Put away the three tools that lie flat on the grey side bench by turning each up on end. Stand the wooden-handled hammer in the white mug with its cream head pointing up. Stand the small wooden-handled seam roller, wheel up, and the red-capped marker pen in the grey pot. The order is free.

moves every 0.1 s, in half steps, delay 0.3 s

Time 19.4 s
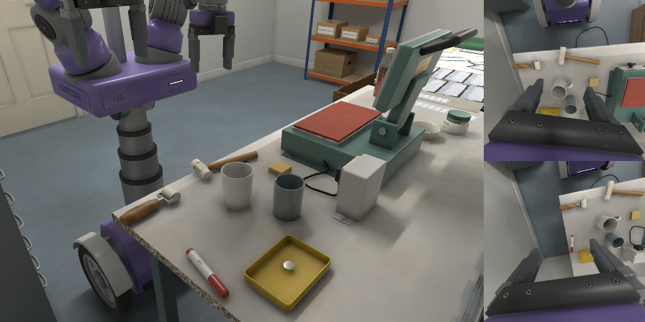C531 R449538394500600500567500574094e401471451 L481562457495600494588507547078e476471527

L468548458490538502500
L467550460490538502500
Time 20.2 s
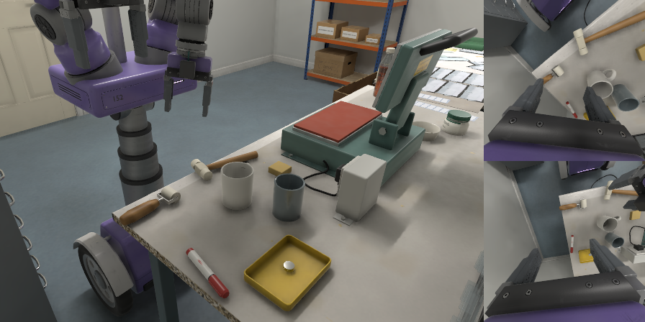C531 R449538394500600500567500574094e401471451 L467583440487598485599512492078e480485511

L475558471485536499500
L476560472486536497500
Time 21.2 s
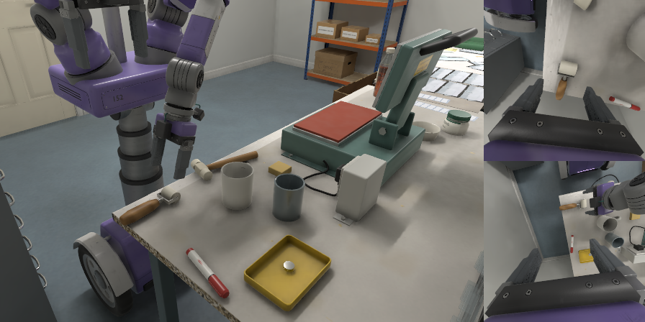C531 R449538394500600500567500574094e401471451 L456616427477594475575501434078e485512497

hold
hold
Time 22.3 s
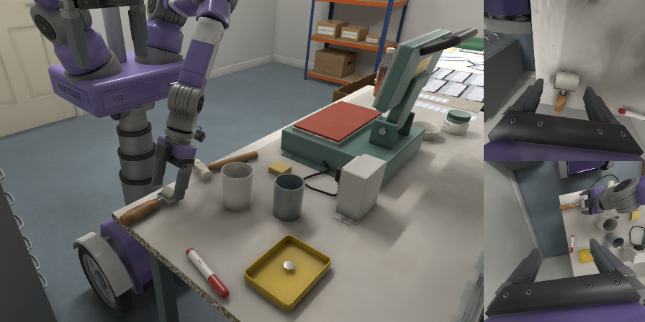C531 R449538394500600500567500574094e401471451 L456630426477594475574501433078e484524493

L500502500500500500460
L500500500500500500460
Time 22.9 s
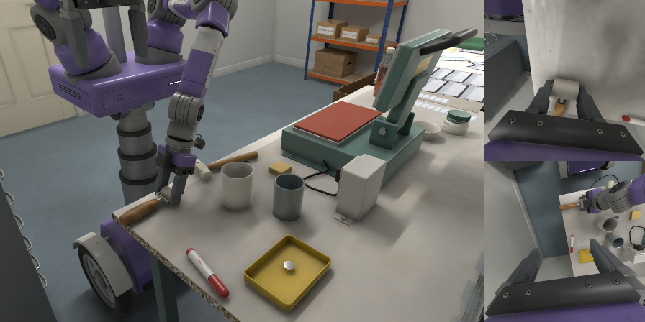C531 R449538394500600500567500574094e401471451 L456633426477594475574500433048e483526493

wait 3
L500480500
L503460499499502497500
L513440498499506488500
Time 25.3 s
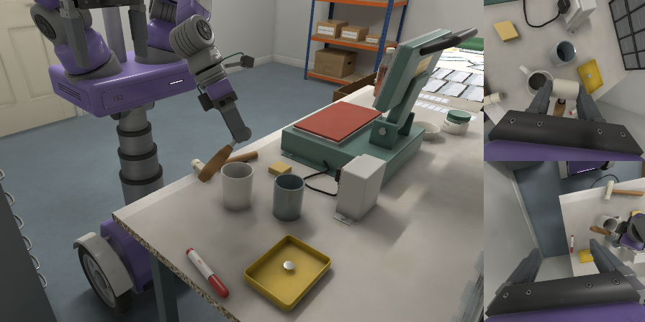C531 R449538394500600500567500574094e401471451 L506584419549584477512467406047e471496497

L567476493512514468500
L565478492514514469500
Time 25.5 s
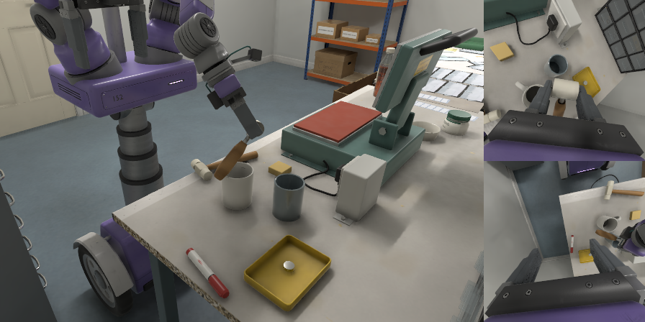C531 R449538394500600500567500574094e401471451 L514581419557579478504471404047e471498496

L561482492514512469500
L556484493514512469500
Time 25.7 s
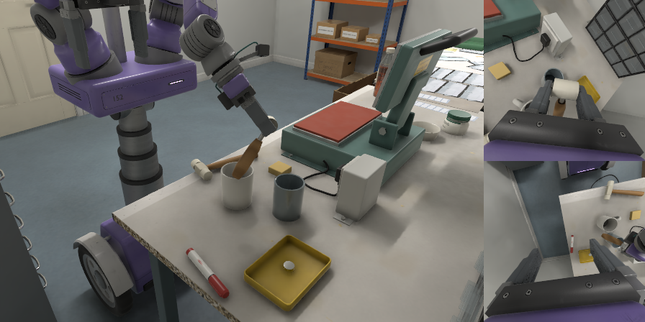C531 R449538394500600500567500574094e401471451 L521579418565573479495476403047e471500494

L548486496516510470500
L539488495515508472500
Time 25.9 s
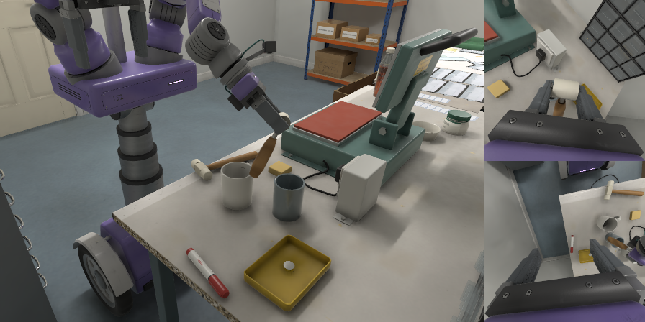C531 R449538394500600500567500574094e401471451 L528577417572566479489482402047e470502493

L527492496513508475500
L517494498509506482500
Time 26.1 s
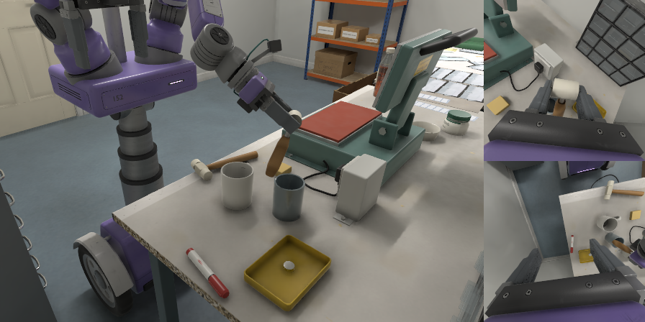C531 R449538394500600500567500574094e401471451 L533575416578559480483489402047e469505491

L510496498506502489500
L504498500503500495500
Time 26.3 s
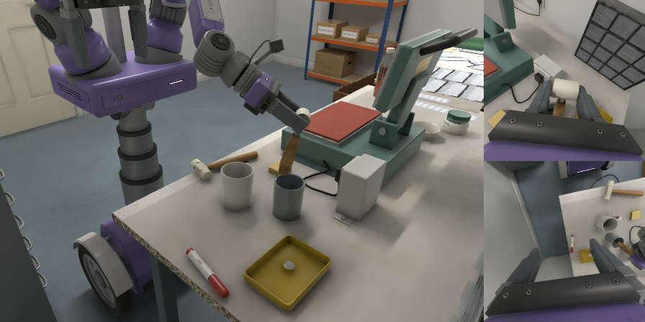C531 R449538394500600500567500574094e401471451 L536575416583552481480496402047e468507490

hold
hold
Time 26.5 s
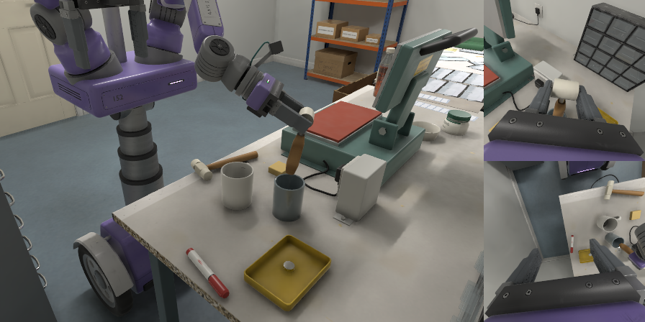C531 R449538394500600500567500574094e401471451 L538574416585549481478499402047e468509489

L498518499
L498538499
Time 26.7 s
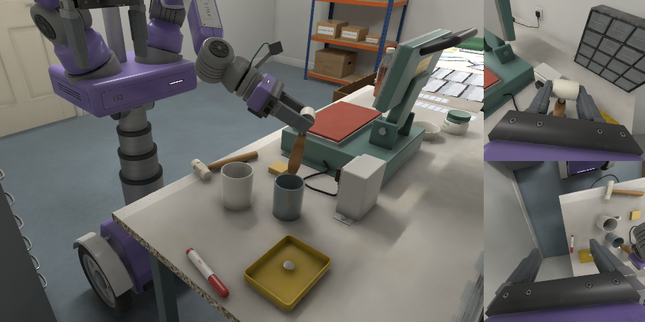C531 R449538394500600500567500574094e401471451 L538574416585549481478500402047e467509489

L498558499502500501500
L501564498
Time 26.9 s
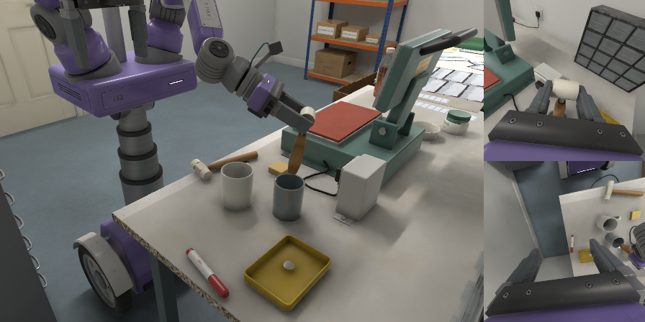C531 R449538394500600500567500574094e401471451 L538575416585549481478500402047e467510488

L500570500
L500568500
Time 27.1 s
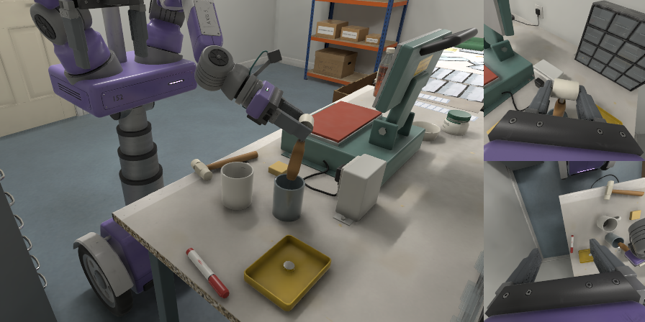C531 R449538394500600500567500574094e401471451 L538581415585549482479501402047e467514487

L500560500
L502548501
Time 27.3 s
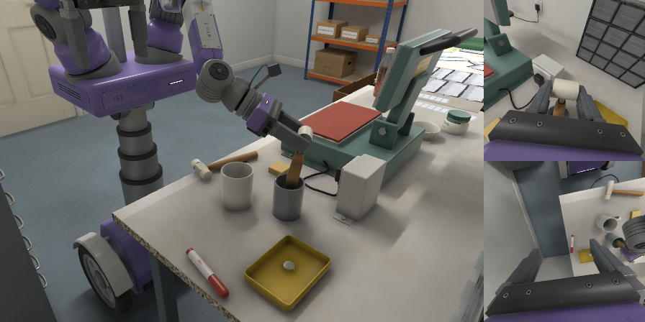C531 R449538394500600500567500574094e401471451 L538589415585549482479501402047e467519486

L502532501
L500520500
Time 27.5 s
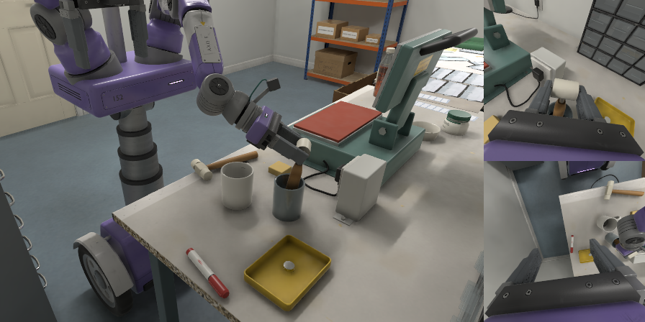C531 R449538394500600500567500574094e401471451 L538595415585549482479501402047e467525485

L500510500
L500506500499500502525
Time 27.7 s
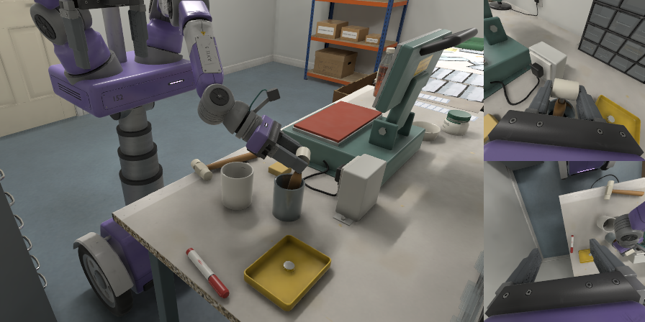C531 R449538394500600500567500574094e401471451 L538599415585549482479501402047e467528484

hold
hold
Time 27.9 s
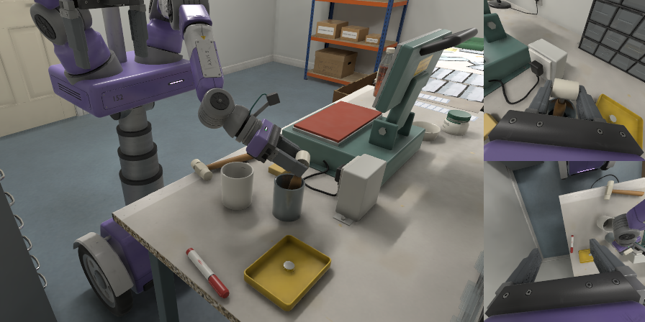C531 R449538394500600500567500574094e401471451 L538601415585549482478501402047e467529484

hold
hold
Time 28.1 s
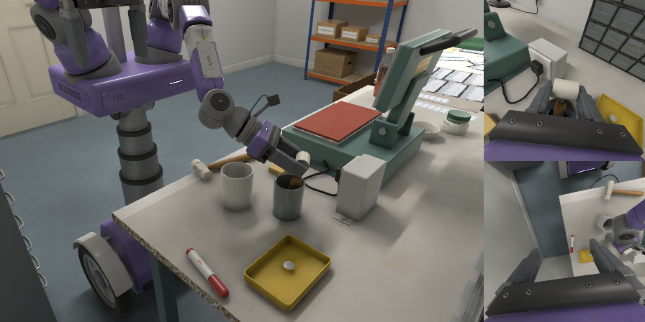C531 R449538394500600500567500574094e401471451 L538601415585550481479500402047e468529484

hold
hold
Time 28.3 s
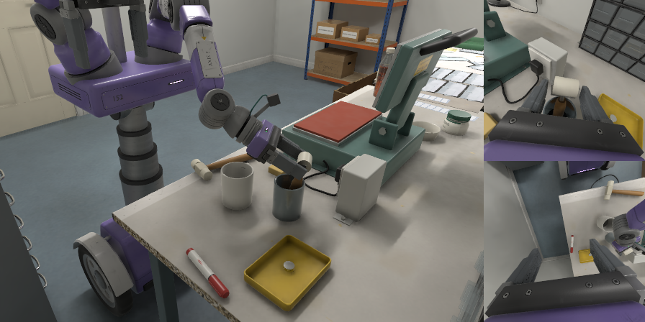C531 R449538394500600500567500574094e401471451 L538601415585550481478500402072e468529484

hold
R510522494498500499460 L485490503
R522548489496502498460 L468478510
R533574484492504494460 L449458523500498504500
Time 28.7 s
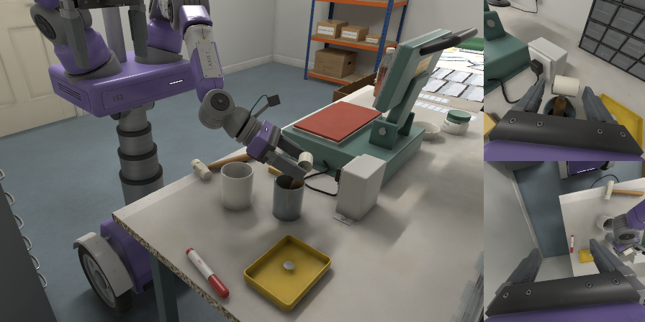C531 R449538394500600500567500574094e401471451 L538601415585550481478500402072e468529484

R542586477486506488500 L446446542501494512500e490400519
R546594477482506486500 L475438564500488521500
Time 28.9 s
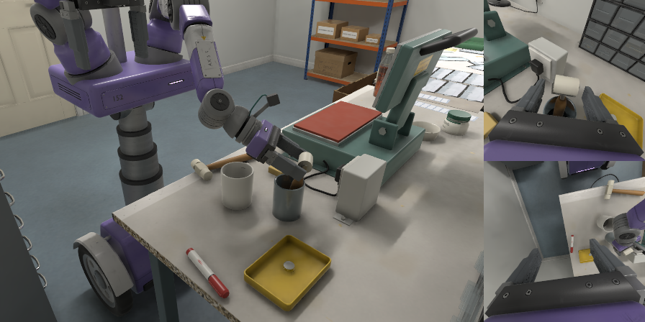C531 R450542393500600499567500574094e403473450 L536599416585550481478500402072e466525484

R547596475481508485472 L516442581502482526500
R549596476482508483500 L549450587502480530500
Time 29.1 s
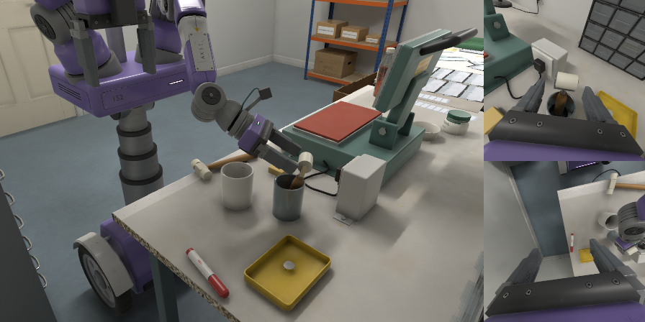C531 R454550391503600496569501573085e405475448 L530595419584552482479499402072e464514486

R546598477482508483500 L560456584502480530500
R542598477482508483500 L567458583503478529500
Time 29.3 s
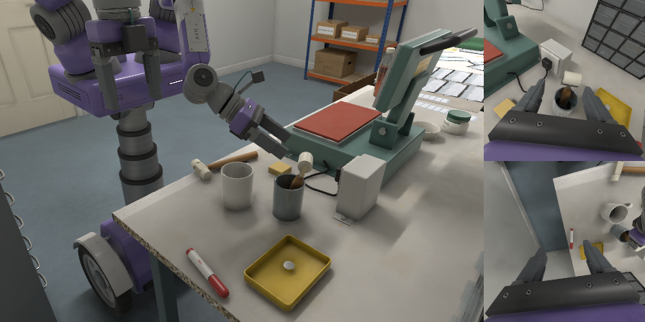C531 R459560389508599490571502571056e408477447 L529588426580558486484498401072e468503491

R539598478482506483500 L565462582504478527500
R537598477482506483500 L561466573504480522500
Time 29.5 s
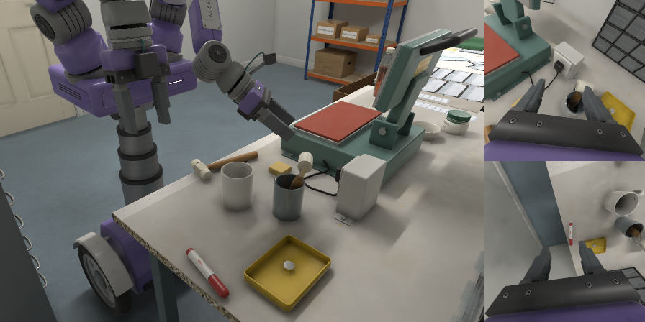C531 R464570386513598483573502569054e412481445 L534583435574567492491497400072e475497498

R535600480483508484500 L551470561502484517500
R530602482484508483500 L537478542502490510500
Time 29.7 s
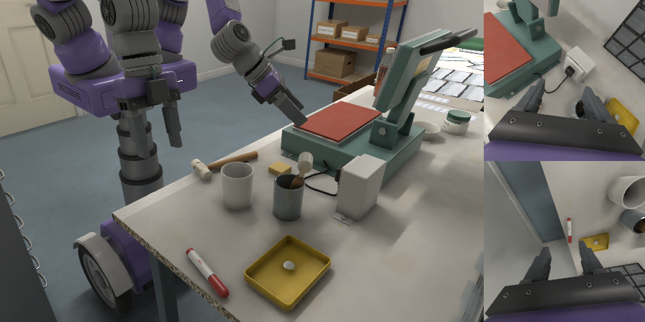C531 R468581384518596476575503566054e417485443 L541579444567574498499498400072e481493505

R525600484484506483500 L523488526
R518592487485504485500 L511494510
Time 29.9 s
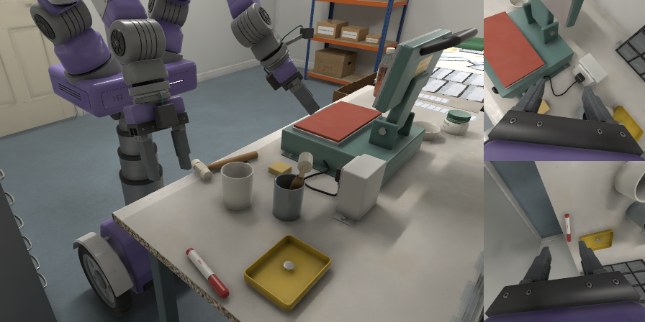C531 R472592382522593470577502564052e422491442 L547575452562579503506499400072e485491510

R516580491488504489500
R510556494 L502500501
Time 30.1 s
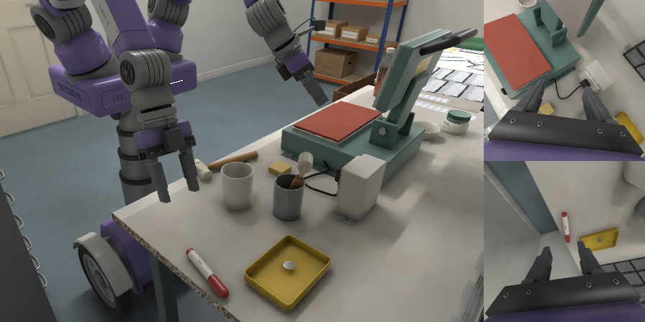C531 R475603380527590464578501562050e426498440 L551573456559581505509500400072e487491512

R505532498497502496500
R501514498
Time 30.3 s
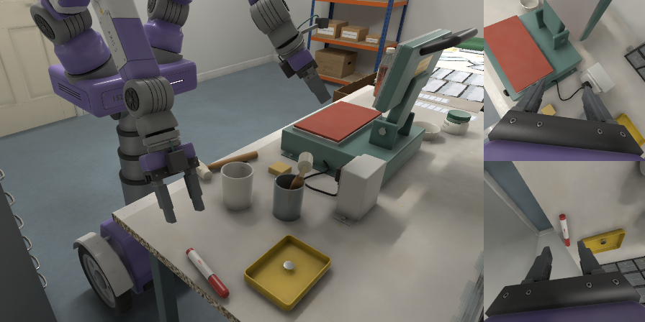C531 R477612379530586460579501561050e431505439 L552573456559581505509500400072e487491512

hold
hold
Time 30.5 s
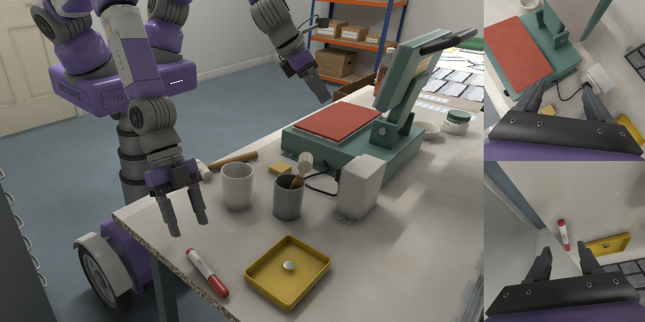C531 R478617378531585458580500560050e432508439 L552573456559580505509500400072e487491512

hold
R500518500
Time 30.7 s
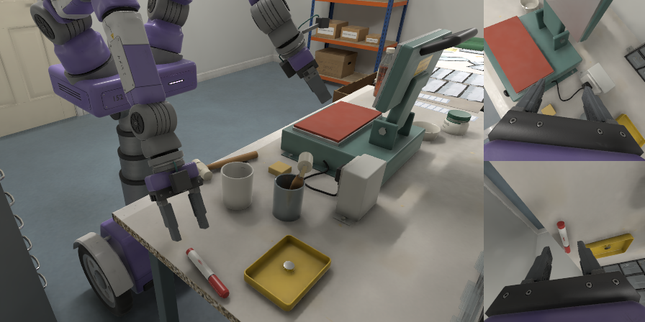C531 R478619378532585458580500560050e432509439 L552573457559580506509500400072e487491512

R501538498
R502552496
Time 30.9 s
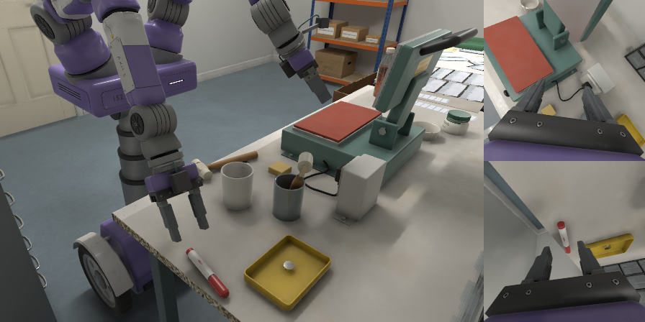C531 R478619378532585458580500560050e432509439 L552573456559580506509500400072e487491512

R505552496
R502544496
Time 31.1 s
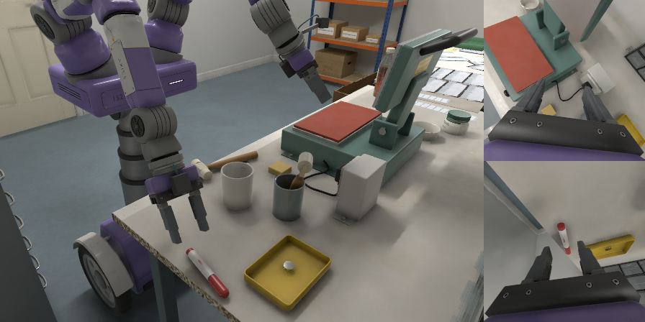C531 R478622378532585458580500560050e433512438 L552573457559580506509500400072e487491512

R502530496500500500460
R503514499500500500460
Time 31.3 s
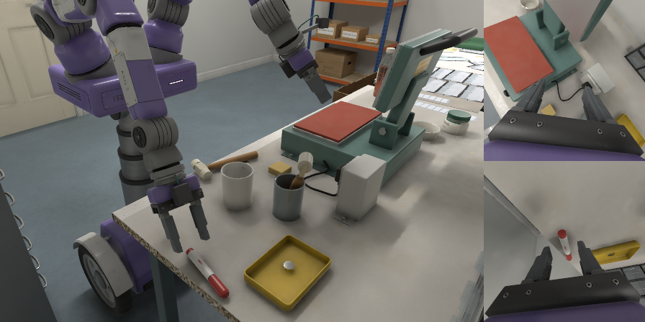C531 R478628377532585458580500560050e434517437 L552573456559580506509500400072e487491512

R500506500500500500460
hold
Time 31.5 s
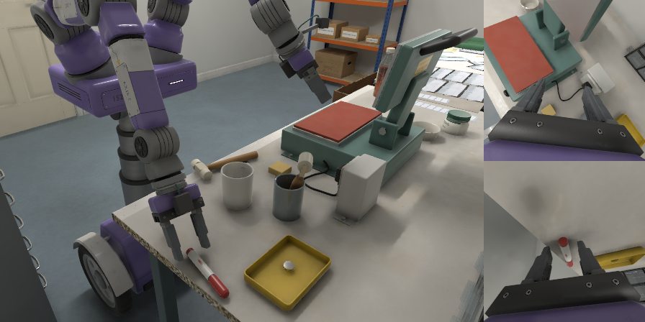C531 R479632377532585458580500560050e434521437 L552573456559580506509500400072e487491512

hold
R500500500500500500464
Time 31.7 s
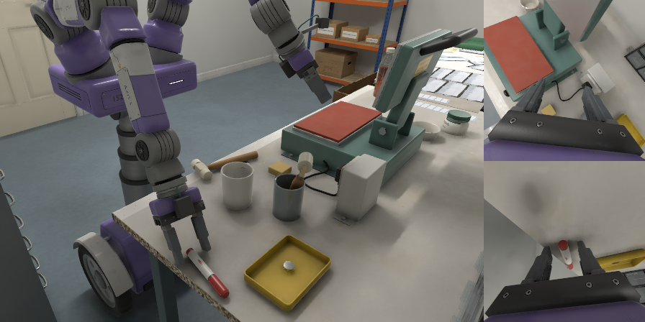C531 R479632377532585458580500560050e435521437 L552573456559580506509500400072e487491512

hold
hold
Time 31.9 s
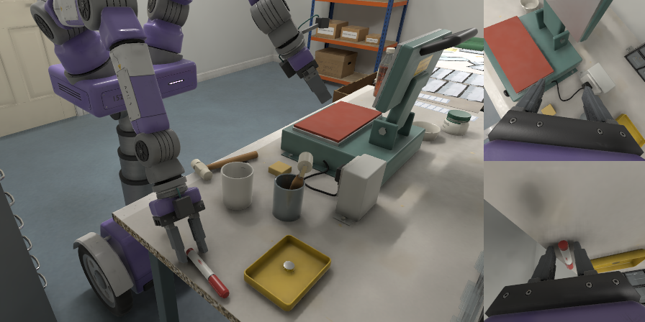C531 R479632377532585458580500560021e434521436 L552573456559580506509500400072e487491512

hold
hold
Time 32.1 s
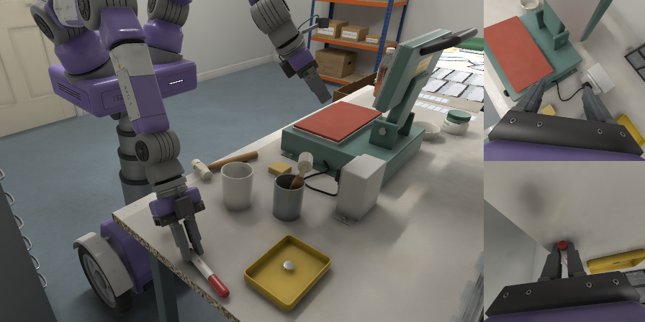C531 R479632377532585458580500560016e435521436 L552573456559580506509500400072e487491512

hold
hold
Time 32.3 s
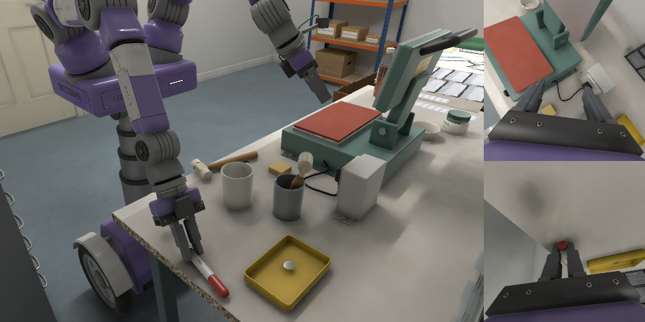C531 R479632377532585458580500560015e435521436 L552573456559580506509500400072e487491512

R500480500
R502458501501502498500
R508444506506508492500
R512446511515516485500
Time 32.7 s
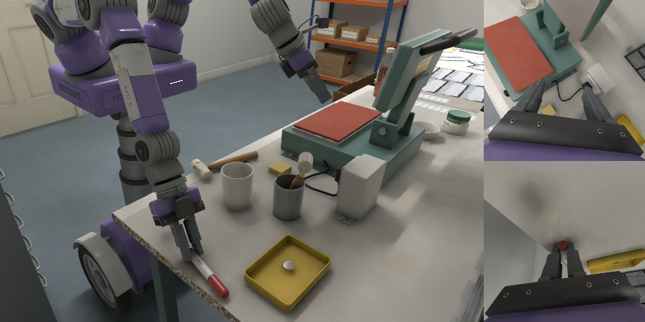C531 R479632377532585458580500560015e434520437 L552573456559580506509500400072e487491512

R514454512521520482500
R518460514522520480500
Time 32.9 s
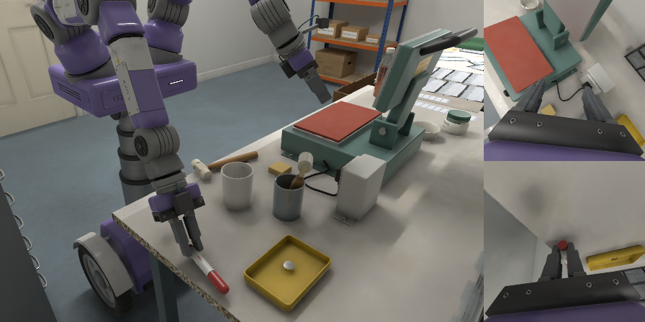C531 R479627377532585458581498559015e433515437 L552573456559580506509500400072e487491512

R518462517523520478500
R522460518525522479500
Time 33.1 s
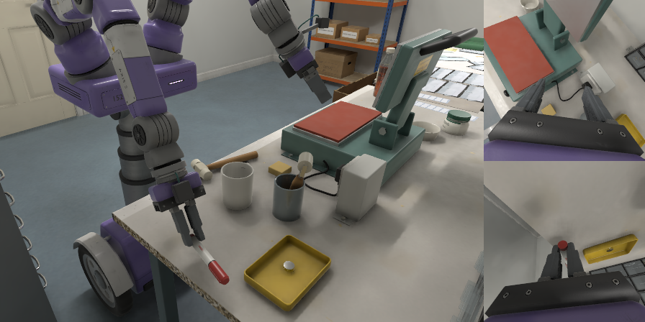C531 R480621378535585461584490553015e429511435 L552573457559580506509500400072e487491512

R525462522524522481500
R530462525524522481500
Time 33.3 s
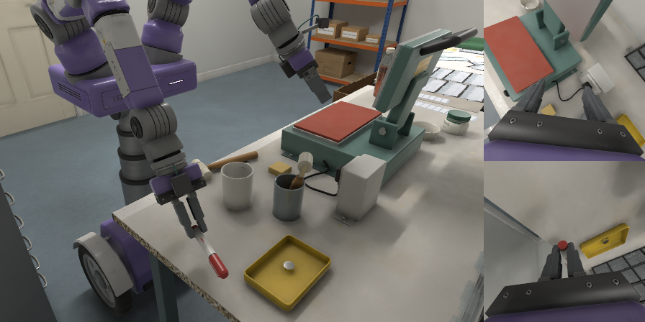C531 R482617380538586465587480545015e425508433 L552573456559580506509500400072e487491512

R529464527525522482500
R529462527527520483500
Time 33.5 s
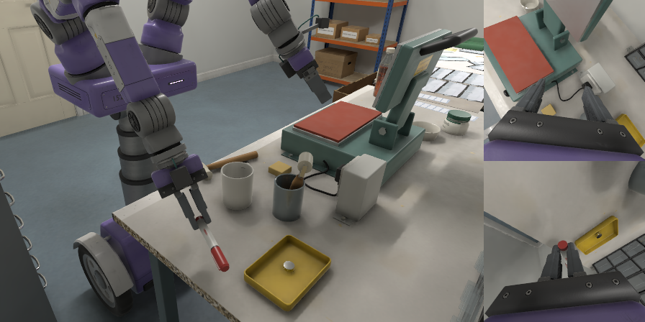C531 R485613382542586470588469535015e422506433 L552573456559580506509500400072e487491512

R529464527526520484500
R530464525526522484500
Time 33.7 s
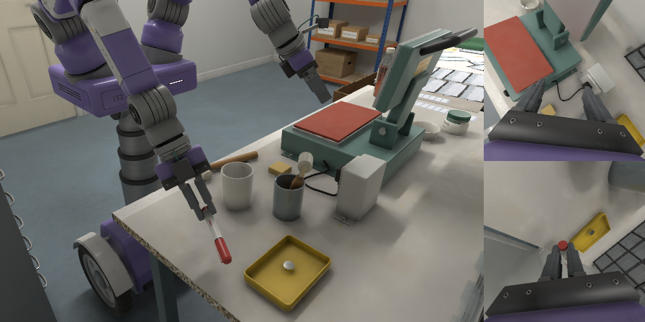C531 R488609385546585473588460525015e420504432 L552573456559580506509500400072e487491512

R532464526526522484500
R532464526526520484500
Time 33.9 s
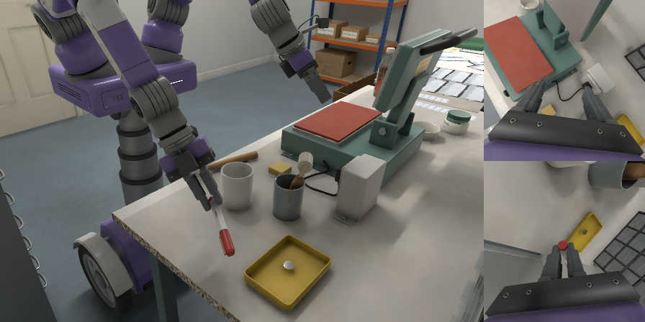C531 R491605388549584478587453514015e418502432 L552573456559580506509500400072e487491512

R529466527528520485500
R529466527528520485500
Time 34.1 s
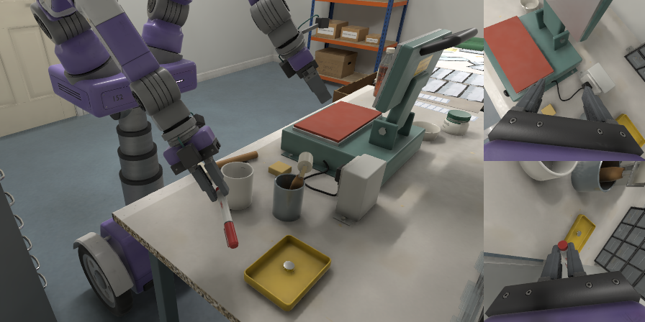C531 R494601391552584482585447502015e418501432 L552573456559580506509500400072e487491512

R532468526527520487500
R532470526529520488500
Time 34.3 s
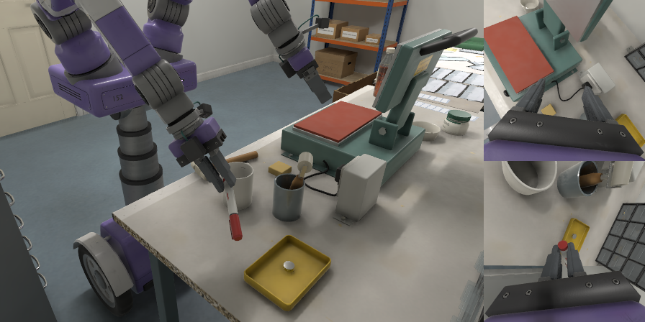C531 R498597393556582486582443490015e417500432 L552573456559580506509500400072e487491512

R532470526529518488500
R529472527531518489500
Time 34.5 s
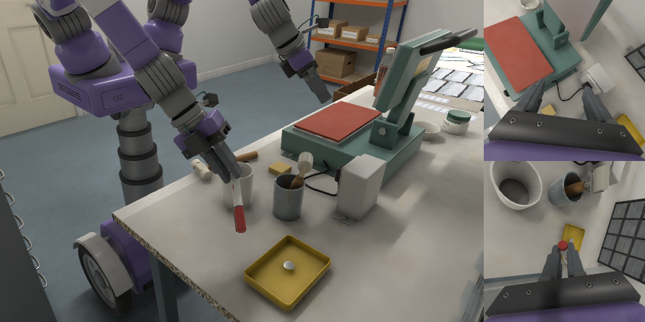C531 R501594396559580491577441478015e416499432 L552573456559580506509500400072e487491512

R529472527531520489500
R529474527531520489500
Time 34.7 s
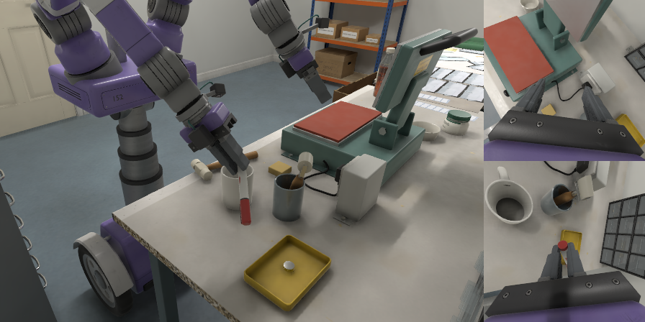C531 R504590399562579495573441465015e416499433 L552573456559580506509500400072e487491512

R530476525531518489500
R530480525532518490500
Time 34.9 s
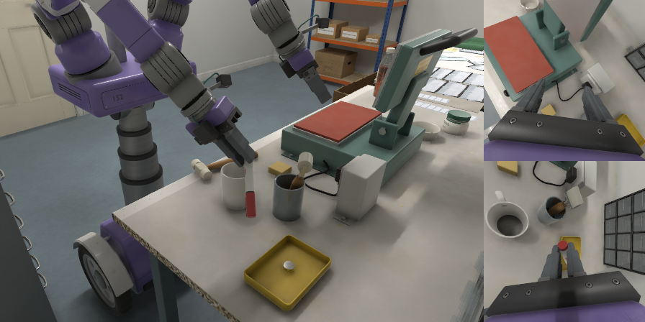C531 R507587402564576499568443454015e416499433 L552573456559580506509500400072e487491512

R529482527531518492500
R529484527531516492500
